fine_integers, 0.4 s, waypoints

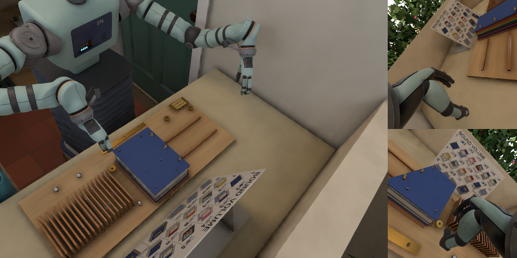R 454 -276 122, 0 8 -100, 98 -22 -1, 21, tips 13 16 91, 14 62 91, 5 37 62. L 667 227 168, 0 0 -100, -73 68 0, 60, tips 13 -3 104, 18 -76 105, 4 -76 105. Base. Camera 913 -549 858, -30 55 -78, 81 58 10
45450,-27624,12223,-24068,-19200,-849,2110,1336,1585,9059,1374,6237,9098,505,3673,6232,66733,22701,16798,-12501,28813,-10,5999,1302,-317,10416,1778,-7564,10526,355,-7586,10540,0,0,0

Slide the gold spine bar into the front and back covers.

43146,-18518,10621,-23576,-20598,-167,1881,1349,1748,9026,1436,6003,9139,504,3671,6220,66745,22733,16783,-12499,28816,-21,5958,1317,-382,10422,1773,-7594,10519,355,-7596,10542,2,2,0
